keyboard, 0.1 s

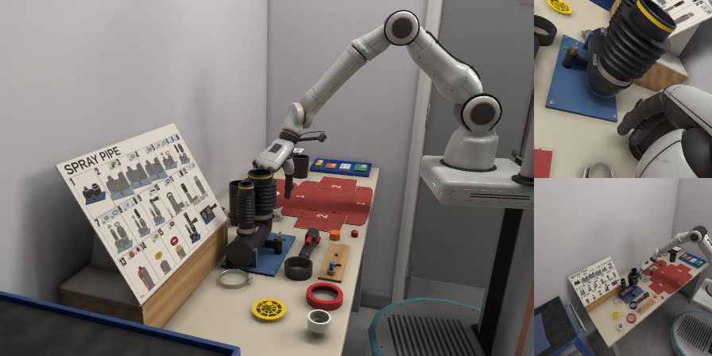R 34 507 1302, 0 100 0, -70 0 -72, 97, tips 21 8 176, 34 128 178, 9 126 178, -14 57 94, -30 55 84. Base. Camera 586, 0 32 95, 100 -1 0

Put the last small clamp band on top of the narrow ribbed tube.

> a1 f3 x22 thumb 0 2 0 index 1 -5 0 middle 0 -4 0
